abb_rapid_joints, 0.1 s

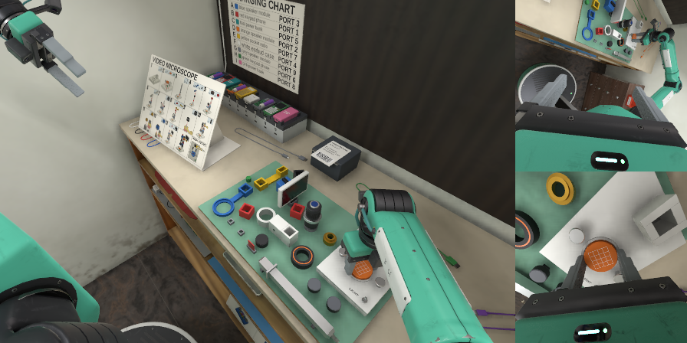R joints 110 75 -120 103 -88 79 -16, 522 -496 45, 0 -1 -100, 66 -75 1, 52. L joints 104 57 -57 122 -55 80 -110, 405 145 406, 13 -64 -76, -17 -77 62, 110. Torso joints 586. Camera 132 -470 651, 62 40 -68, 52 -85 -3
T_ROB_R: MoveAbsJ [110.4,75.5,-120.4,102.7,-87.9,78.7,-15.6], vmax, fine, tool0;
T_ROB_R: g_MoveTo 51.8;
T_ROB_L: MoveAbsJ [104.0,57.4,-57.0,122.4,-54.6,80.5,-109.8], vmax, fine, tool0;
T_ROB_L: g_MoveTo 110.0;
Set_torso [586.2];

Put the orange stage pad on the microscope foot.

T_ROB_R: MoveAbsJ [110.3,75.5,-120.4,102.7,-87.9,78.6,-15.6], vmax, fine, tool0;
T_ROB_R: g_MoveTo 69.8;
